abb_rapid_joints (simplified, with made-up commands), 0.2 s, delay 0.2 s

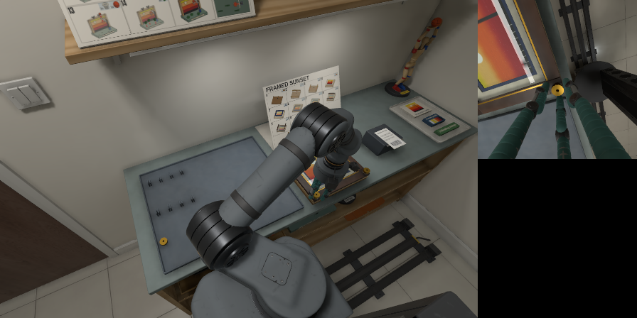R joints -36 113 56 82 -12 49 156, 293 -335 57, 0 0 -100, -91 -42 0, 35. Torso joints 755. Base. Head -26 50. Camera 9 135 824, 58 -28 -77, -43 -90 0
MoveAbsJ [-36.5,112.6,56.3,81.7,-12.4,48.8,155.9], v10, fine, tool0;
g_MoveTo 35.1;
Set_torso [755.3];
Set_base [0.0,0.0,0.0];
Set_head [-25.6,50.4];

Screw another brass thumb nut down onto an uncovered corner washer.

MoveAbsJ [-36.1,112.3,56.4,81.7,-12.5,49.0,107.5], v10, fine, tool0;
Set_head [-25.5,50.4];
